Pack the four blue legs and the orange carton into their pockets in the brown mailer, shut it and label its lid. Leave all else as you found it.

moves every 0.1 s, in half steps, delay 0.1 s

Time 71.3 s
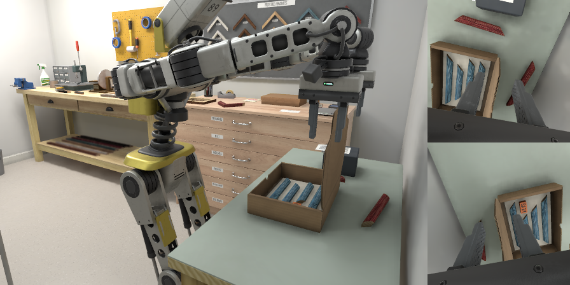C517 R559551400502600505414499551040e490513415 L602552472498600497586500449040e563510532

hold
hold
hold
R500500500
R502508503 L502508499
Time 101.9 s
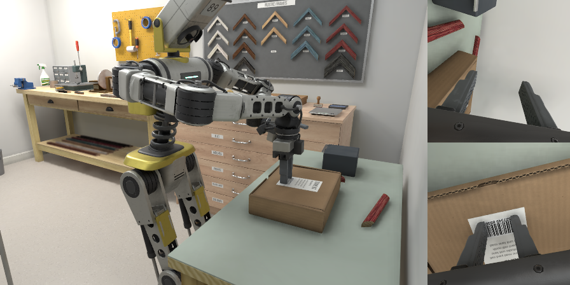C517 R552596452504600498550500587034e490533414 L577576496570517430516402491060e557547601

hold
L502502496
hold
L502500499
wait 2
R500490500
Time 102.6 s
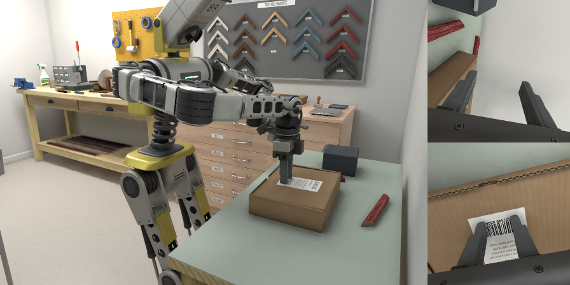C517 R552596452504600498550500587034e490533414 L577576495569517430516402491060e557547601

R499468498502500499536e496476493
R492444491
R480434482500500500500
R461440463
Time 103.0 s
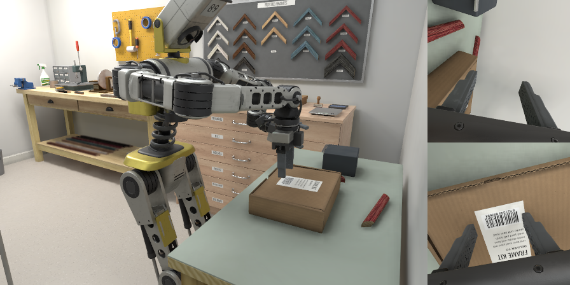C517 R551587450504600499550499587070e489529412 L577576495569517430516402491060e557547601

R445450447
R435454439
R435456439
R439460441
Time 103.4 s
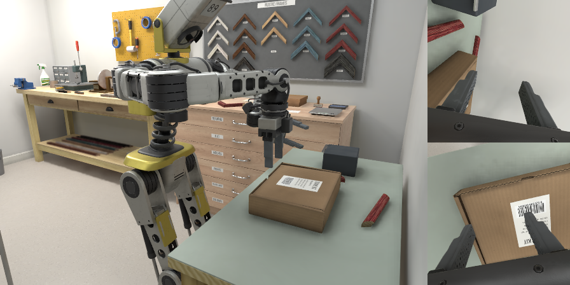C517 R537575437504600499550499587070e472523401 L577576495569517430516402491060e557547601

R444468450e438482474
R459476464
R478486478
R491494489
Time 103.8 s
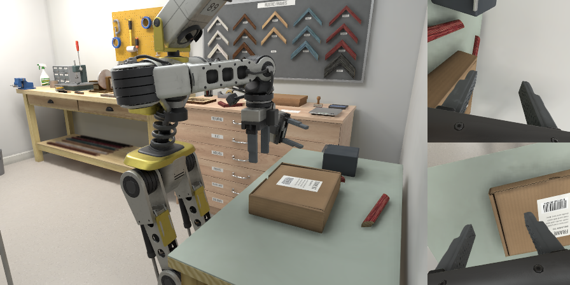C517 R528569429504600499550499587070e461520397 L577576495569517430516402491060e557547601

R498498497
hold
hold
hold
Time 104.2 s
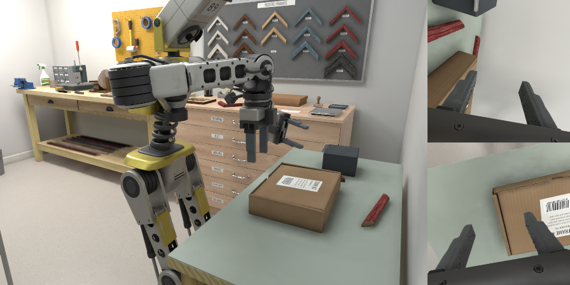C517 R528569428504600499550499587070e461520397 L577576495569517430516402491060e557547601

hold
hold
hold
hold
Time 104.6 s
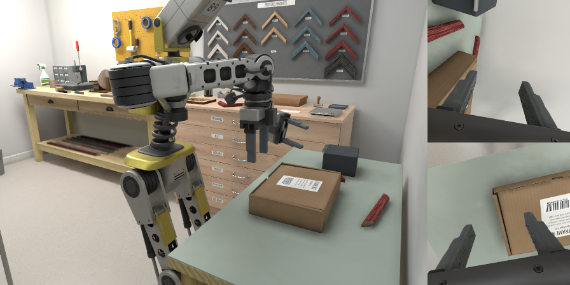C517 R528569428504600499550499587070e461520397 L577576495569517430516402491060e557547601

hold
hold
hold
hold
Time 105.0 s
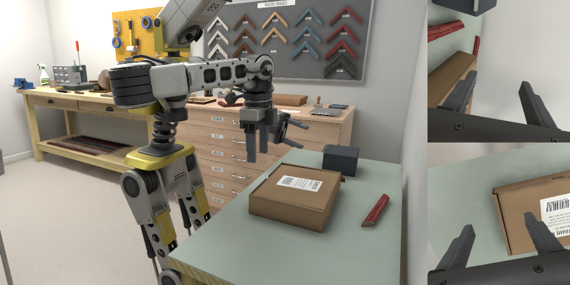C517 R528569428504600499550499587070e461520397 L577576495569517430516402491060e557547601

done
